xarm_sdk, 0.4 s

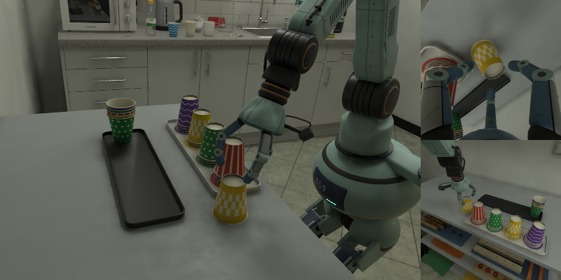R 451 157 955, 39 12 -91, 86 29 41, 70, tips 0 -43 147, 37 22 146, -37 22 147. Base. Camera 756 667 1306, -37 -82 -44, -92 38 7
arm.set_servo_cartesian([450.7, 157.2, 955.0, 156.0, 0.6, 108.5])
arm.set_gripper_position(422)
arm.move_thumb(0.0, -43.0, 146.9)
arm.move_index(37.4, 22.1, 146.3)
arm.move_middle(-37.4, 21.7, 146.7)
base.move(0.0, 0.0, 0.0)

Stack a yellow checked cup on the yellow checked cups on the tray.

arm.set_servo_cartesian([448.7, 156.6, 930.5, 155.9, 0.5, 108.6])
arm.set_gripper_position(369)
arm.move_thumb(0.0, -38.0, 146.9)
arm.move_index(33.4, 19.1, 146.3)
arm.move_middle(-33.4, 18.7, 146.7)
